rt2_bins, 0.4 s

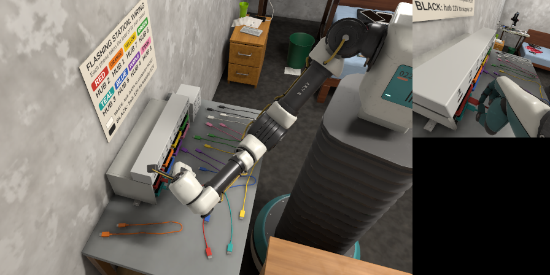R 411 -521 882, 14 -41 -90, -96 -26 -3, 0, tips 16 37 107, 19 52 109, 7 45 62, -10 42 56, -22 42 51. Base. Camera 820 -127 1768, -55 -34 -76, -52 85 0

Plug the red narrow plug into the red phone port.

0 128 126 129 126 131 128 254 128 128 128 128 128 128 128 128 128 128 128 128 128 128 128 128 128 128
